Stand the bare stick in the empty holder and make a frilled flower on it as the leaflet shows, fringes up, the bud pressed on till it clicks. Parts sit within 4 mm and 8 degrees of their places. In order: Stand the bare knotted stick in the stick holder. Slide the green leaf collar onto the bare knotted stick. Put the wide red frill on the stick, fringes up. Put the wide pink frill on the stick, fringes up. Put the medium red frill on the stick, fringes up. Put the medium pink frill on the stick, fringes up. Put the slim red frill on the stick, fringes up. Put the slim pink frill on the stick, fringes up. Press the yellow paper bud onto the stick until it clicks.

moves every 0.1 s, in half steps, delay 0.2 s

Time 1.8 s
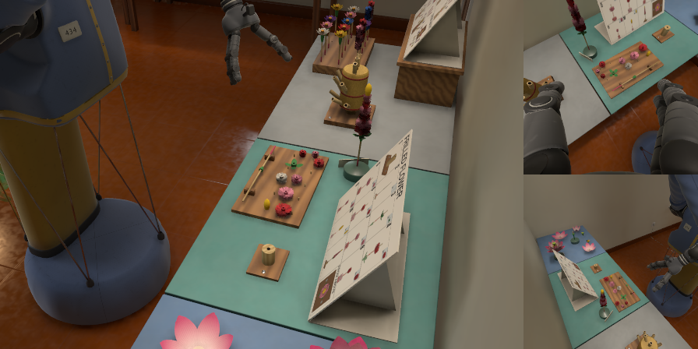C538 R501677601543575449418508443152t500408677i515590678m485590678e440540570

R498498502
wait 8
R498500500t500501500i500499500m500499500
R499508494504504499500t500509500i500491500m500491500e495494505
R500520486508508499500t500512500i500488500m500488500e489488506
R500530476512512500500t500511499i500489499m500489499e503502480
R501538470518518499500t500508499i500490499m500490499e519522444
R502542466522520500500t500507500i500489500m500489500e524530427
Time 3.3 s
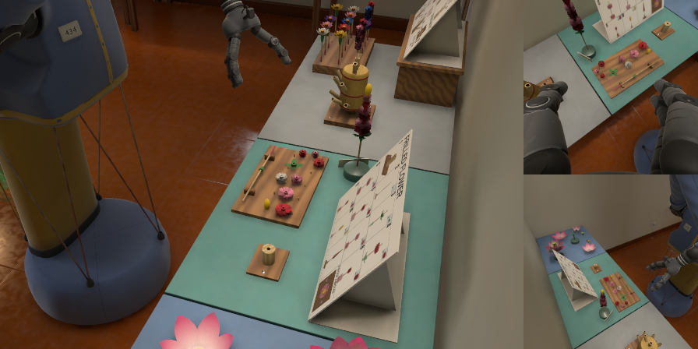C538 R501680600542576450417510446143t500416677i515582679m485582679e438538571

R502542466522522500500t500506500i500488500m500488500
R501540468523522498500t500506500i500488500m500488500
R499540467521522497500t500507500i500488500m500488500
R499540469520522499500t500508500i500488500m500488500
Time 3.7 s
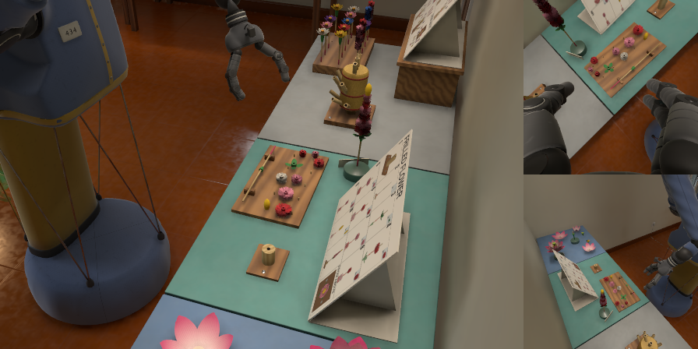C538 R501689593536583456410518460120t500426677i515568678m485568678e442543558

R501540470522520500500t500508500i500488500m500488500e520552404
R503542468523520498500t500509500i500488499m500488499e519558400
R502546466523522498500t500509500i500488493m500488493
R501546470521522497500t500510500i500488488m500488488
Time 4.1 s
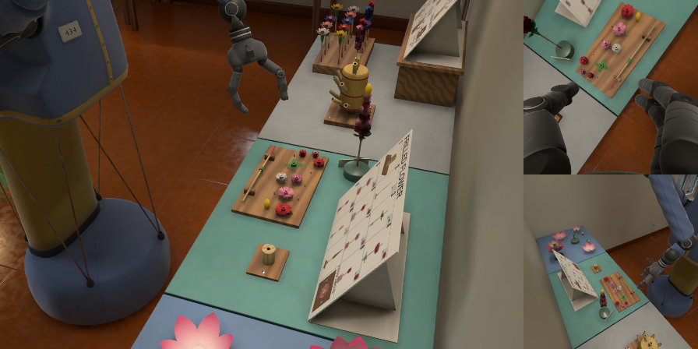C538 R501698587531588463406523477100t500434677i515556678m485556678e446552541

R499544469520522499500t500510500i500487484m500487484
R499544467520522499500t500510498i500489488m500489488
R499546467521522497500t500512491i500490494m500490494
R499548467521524497500t500512486i500491498m500491498e493552420
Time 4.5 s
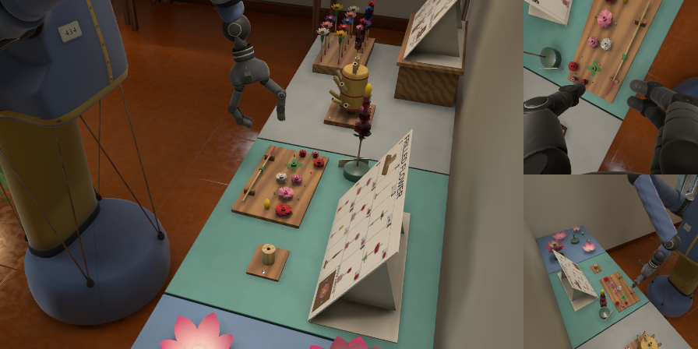C538 R502710579526593474404527500068t500446677i515537666m485537666e448563522

R499548467521524497500t500512485i500488500m500488500e489552421
R501548470521522497500t500511490i500493500m500493500e488556425
R500550474519518497500t500508495i500495500m500495500
R503542480511512498500t500506499i500496500m500496500
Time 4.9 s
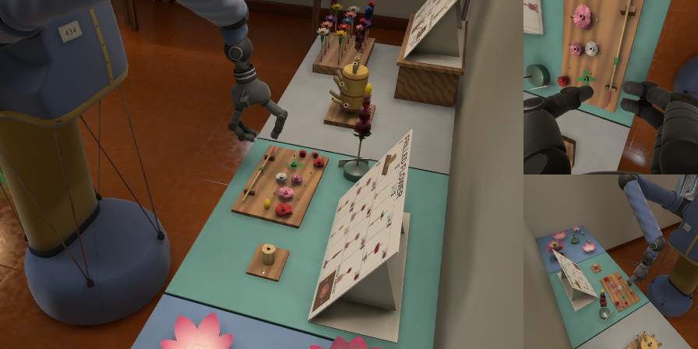C538 R502720571524596485406527521040t500462664i515525660m485525660e446573506

R502532488504506499500t500505500
R500514498t500506500
R500502502t500507500
Rt500506500
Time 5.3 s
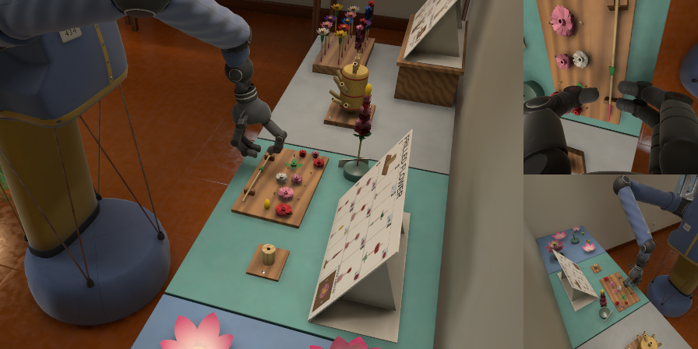C538 R502729567524597491409526532027t500470659i515519660m485519660e445583496

Rt500505500
Rt500502499i500498499m500498499
Rt500502500i500500499m500500499
R497496504i500501500m500501500
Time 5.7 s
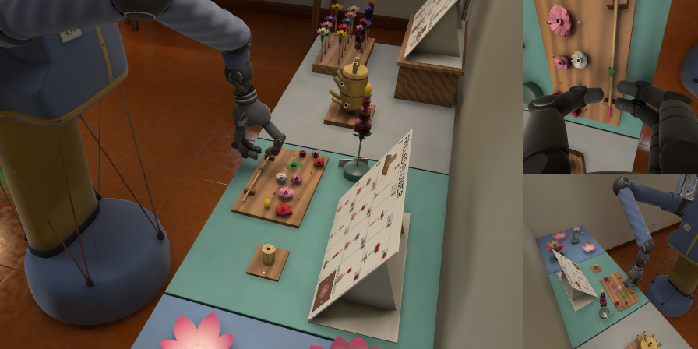C538 R502731567524597491409526533018t500478659i515518660m485518660e445583496

Rt500501500i500501500m500501500
R499496504
hold
hold
hold
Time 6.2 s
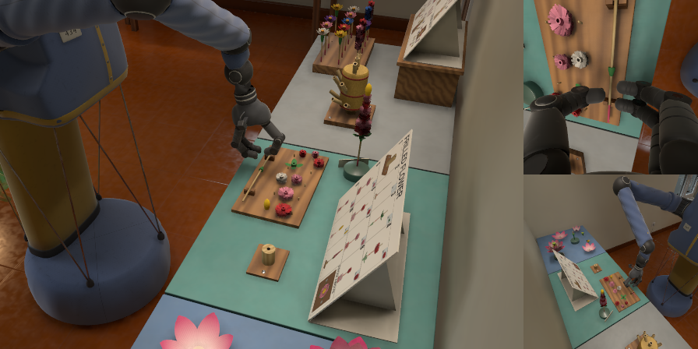C538 R502731567524597491409526533015t500480659i515518660m485518660e445583496

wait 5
R500500502
R500504502
R500508502
R502508502
R502510502
R500510502
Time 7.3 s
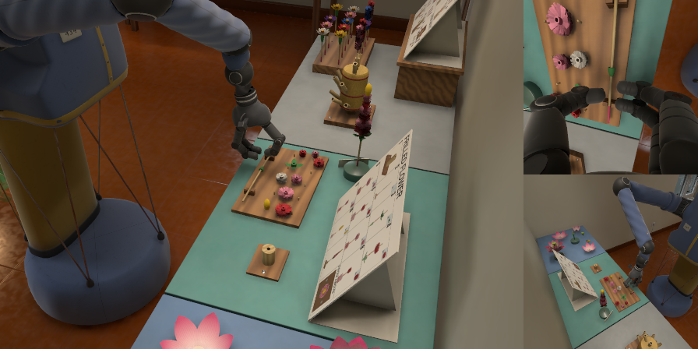C538 R503732567524597491409526533015t500480658i515518660m485518660e446584496

R500510502
R502508502
R502508502
R502508502
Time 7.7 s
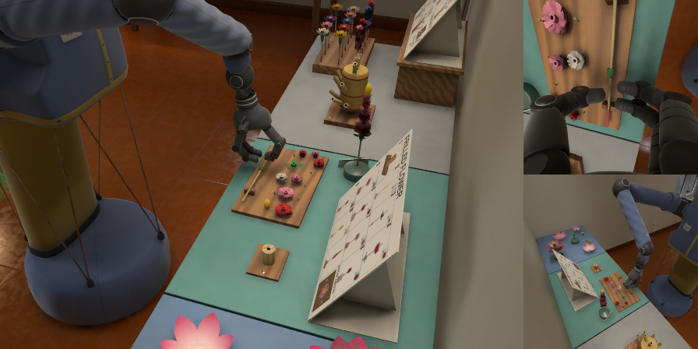C538 R503734567524597491409526533015t500480658i515518660m485518660e447586496

R504508503
R504508503
R502508500
R500510500e502508498
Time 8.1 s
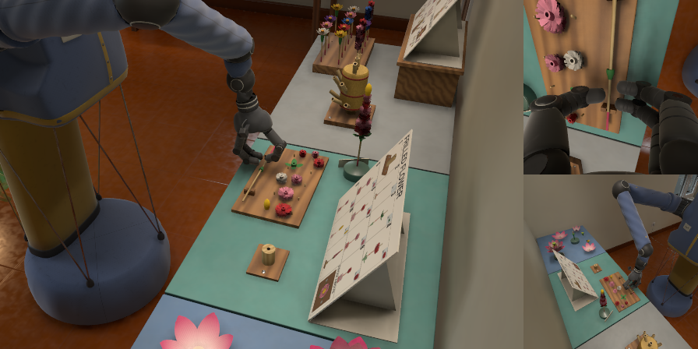C538 R504737567524597491409526533015t500480658i515518660m485518660e448588496

R500508502
R502506502
R500504500
R500504500
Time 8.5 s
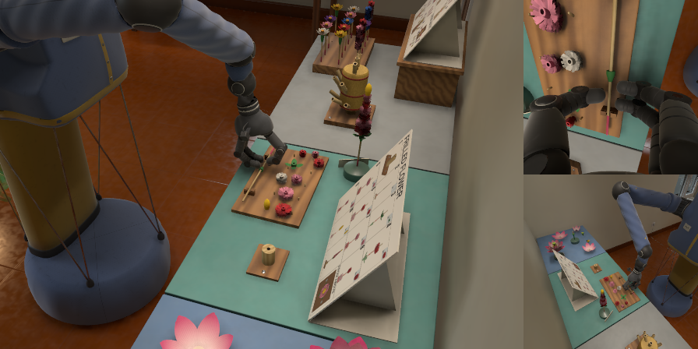C538 R504739566524597491409526533015t500480658i515518660m485518660e448589497

R500504502
R500504502
R500498502
Ri500501501m500501501
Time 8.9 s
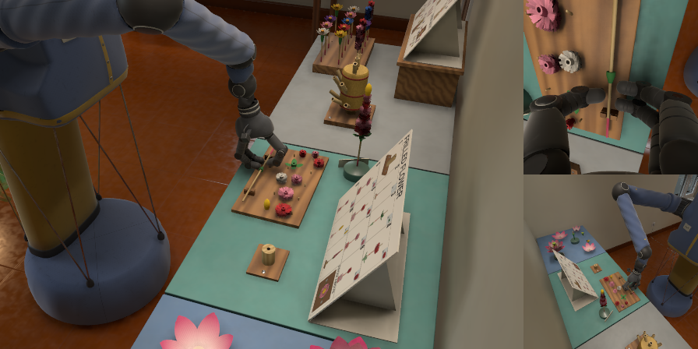C538 R504740566524597491409526533015t500480658i515518659m485518659e449591497

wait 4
R498496502
R498494502t500504500i500497501m500497501
Rt500505500i500495500m500495500
Ri500495500m500495500
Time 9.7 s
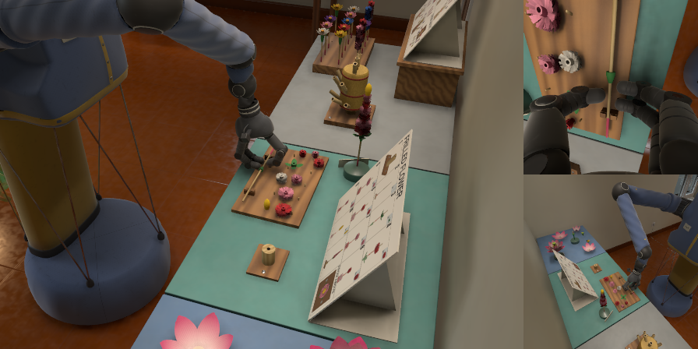C538 R504740566524597491409526533015t500480658i515518660m485518660e449591497

Rt500504500i500495500m500495500
Rt500503500i500495500m500495500
Rt500503500i500495500m500495500
Rt500499500i500499500m500499500
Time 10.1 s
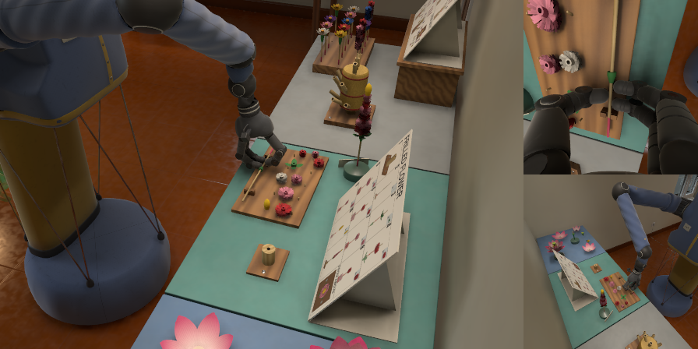C538 R504740566524597491409526533005t500485658i515513660m485513660e449590497

Rt500501498i500499498m500499498
Rt500504497i500497498m500497498
Rt500506496i500496497m500496497
hold
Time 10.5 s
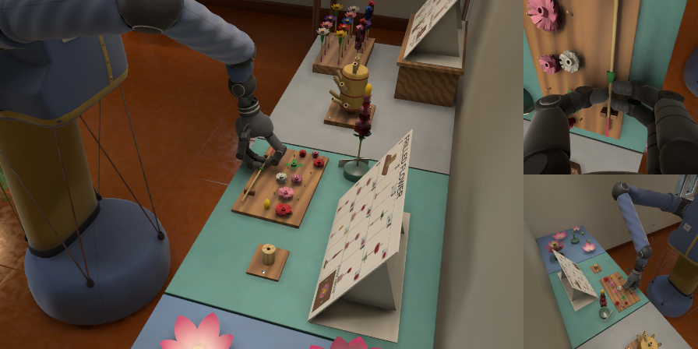C538 R504740566524597491409526533003t500486659i515511660m485511660e449590497

Ri500496498m500496498
Rt500505498
hold
hold
R498482502
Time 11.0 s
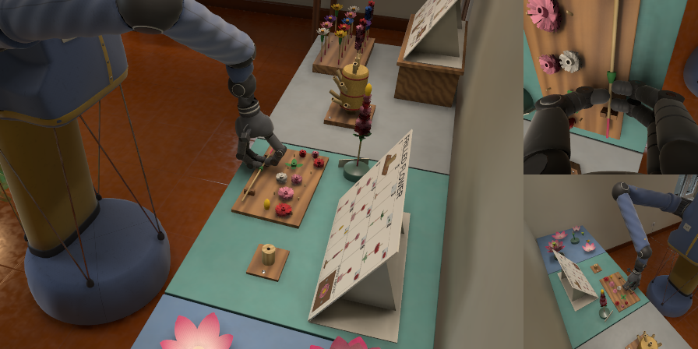C538 R504740566524597491409526533000t500487658i515510659m485510659e449590497

R494466497498498500500
R492450476491492494500
R492444452479486490500
R496448428470482487500e482440513
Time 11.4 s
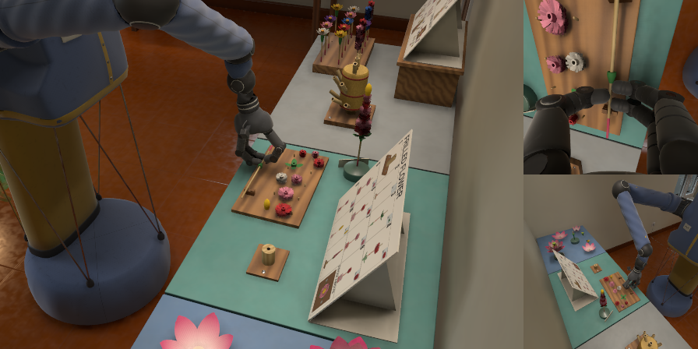C538 R504735565525596490409527531000t500487658i515510660m485510659e447588496

R505456412464476486500e484466501
R513462407462474488500e484496477
R520468402463476488500e484520463
R526468403463478490500e483522457
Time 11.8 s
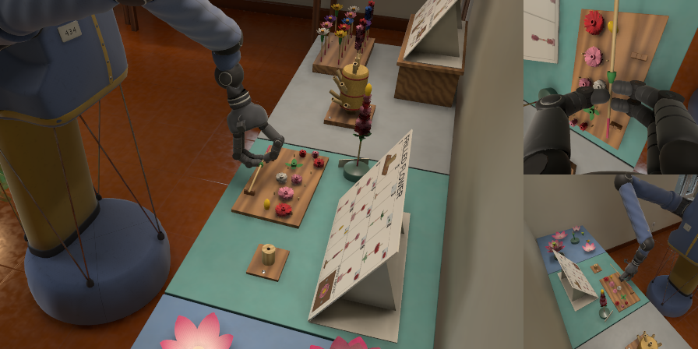C538 R504726551535590476409539512000t500487658i515510660m485510659e443577496

R528468403463478490500
R530466406465478490500
R531464408467480492500e472510459
R532464404465480492500e467524444
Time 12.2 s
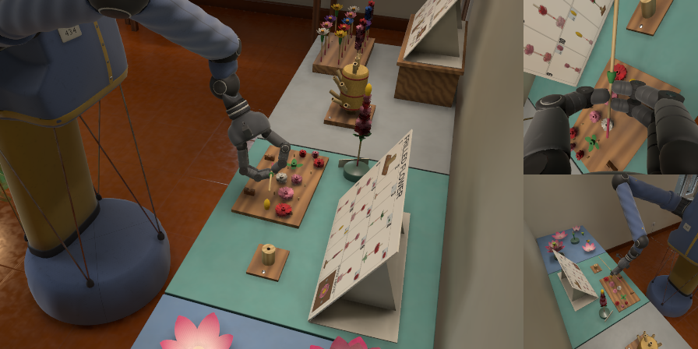C538 R510718526549578461413545482000t500487658i515510660m485510659e438579487

R530466402465480492500e467518452
R528464405461480491500e468524450
R523462409457478491500e465534443
R513464411453478488500e462546437
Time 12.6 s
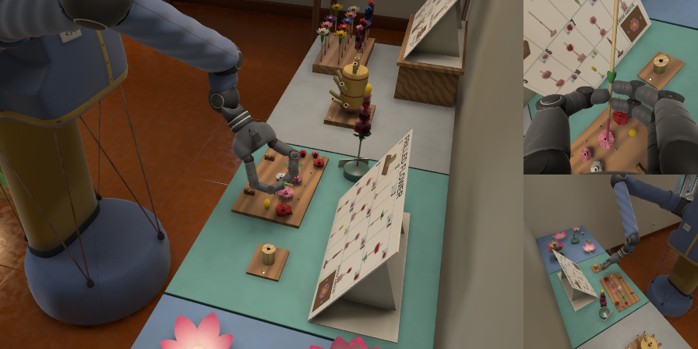C538 R517710505559564451420541458000t500487658i515510660m485510659e430580478

R504466417451480488500e461552439
R491474430452482486500e461564439
R480482438450482484500e459572439
R470488450450484482500e464572445
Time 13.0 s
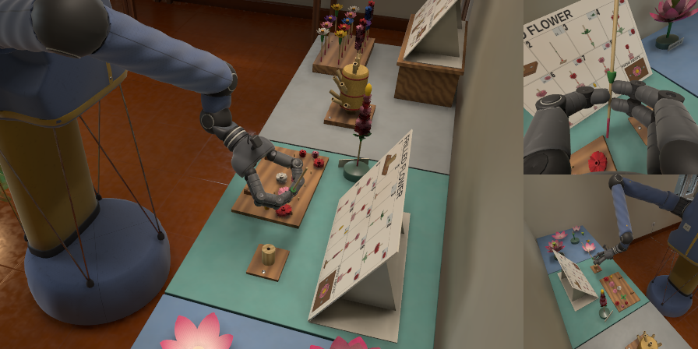C538 R520702486571542443431528434000t500487658i515510660m485510659e422587466

R460496459450486482500e483558467
R452508470454488482500e493554479
R454518482460490483500e502558490
R465526490476494488500e507548493
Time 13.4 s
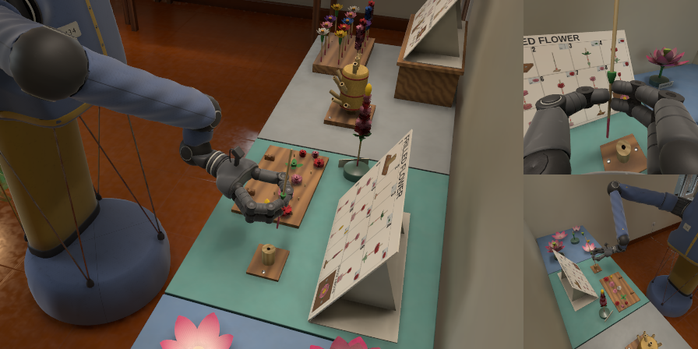C538 R513700475581514442441508420000t500487658i515510660m485510659e414601454

R480530497
R492518501
hold
hold
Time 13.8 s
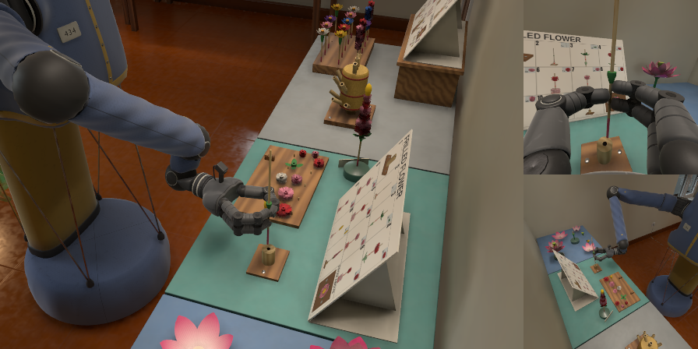C538 R507705473583501445445500417000t500487658i515510660m485510659e413610452

R499498504
R499498504
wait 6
R499498504
R501502506498500500500
R503506509
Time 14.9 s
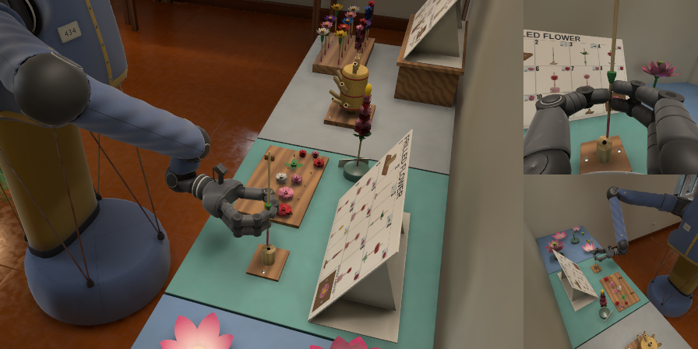C538 R507706472583500445445500417000t500487658i515510660m485510659e413611451

R503508509
R501506508
R499504508
R499502506
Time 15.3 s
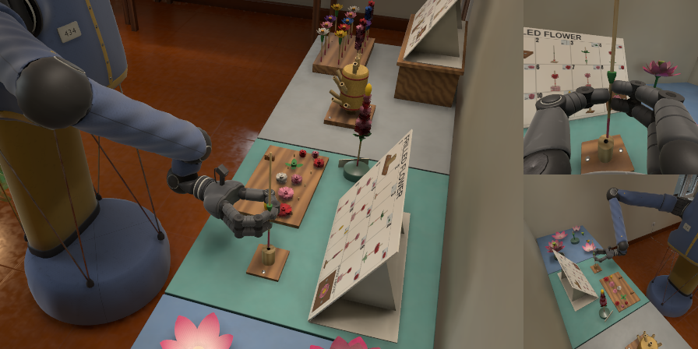C538 R508707473583500444444500417000t500487658i515510660m485510659e414613452

R499502504
hold
R497500504
R497500504
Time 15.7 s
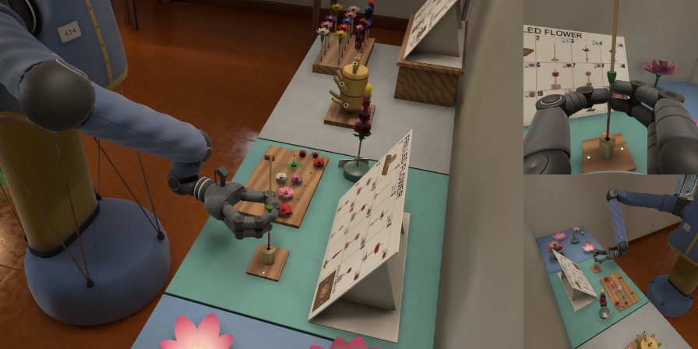C538 R508709474583500444444500417000t500487658i515510660m485510659e414615452

R498502502
R500502502
R499502504
hold
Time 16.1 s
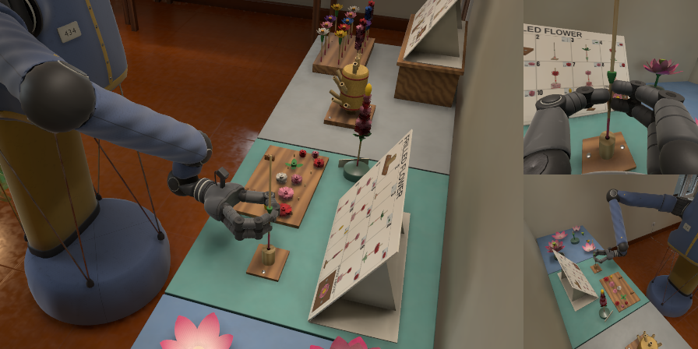C538 R508709474583500445445500417000t500487658i515510660m485510659e415615452

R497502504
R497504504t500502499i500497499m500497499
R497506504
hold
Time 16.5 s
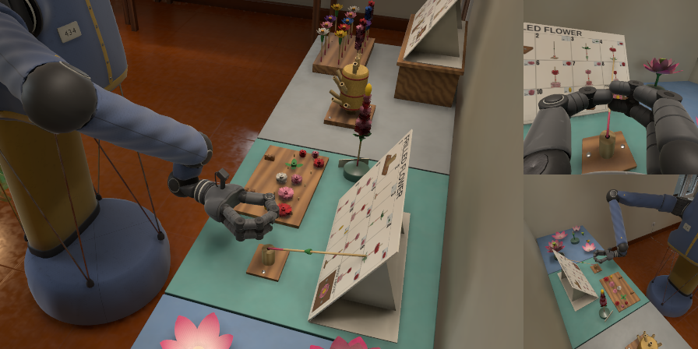C538 R508710474583500445445500417000t500491656i515507658m485507658e415616452

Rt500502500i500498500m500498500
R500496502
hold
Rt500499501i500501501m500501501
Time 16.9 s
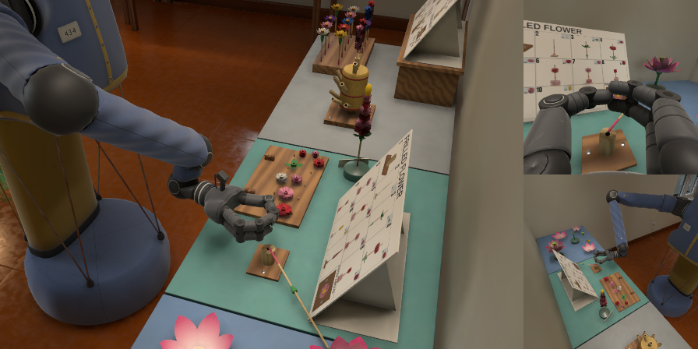C538 R508712474583500445445500417000t500492656i515506658m485506658e415617452

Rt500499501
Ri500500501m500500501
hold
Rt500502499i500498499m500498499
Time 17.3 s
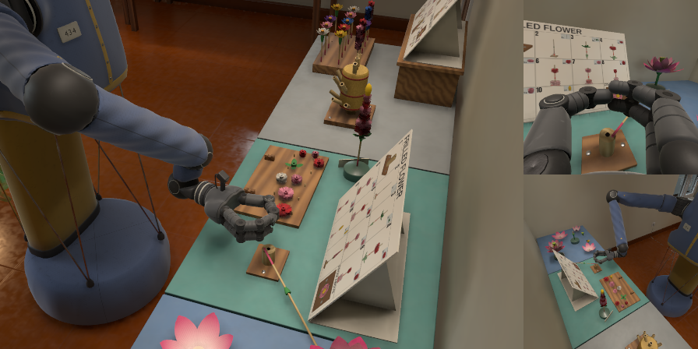C538 R508711474583500445445500417000t500491657i515506659m485506659e416617452

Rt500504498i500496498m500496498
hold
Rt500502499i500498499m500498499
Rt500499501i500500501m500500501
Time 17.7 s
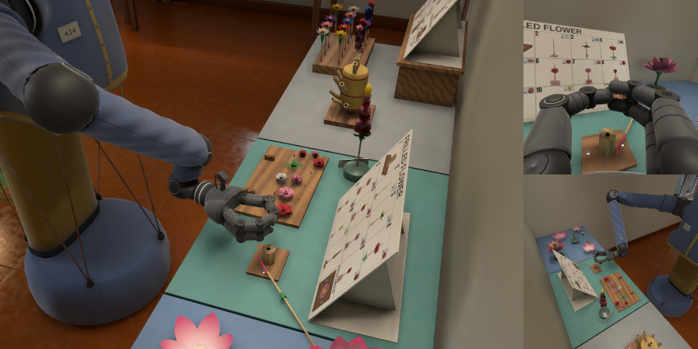C538 R508711474583500445445500417000t500492657i515505659m485505659e416617452

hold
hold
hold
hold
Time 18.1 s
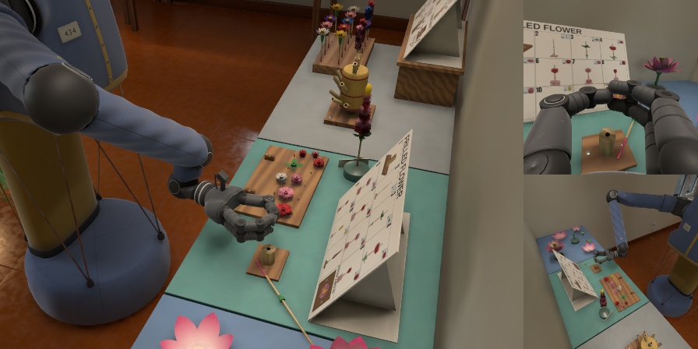C538 R508711474583500445445500417000t500491658i515505660m485505660e416617452

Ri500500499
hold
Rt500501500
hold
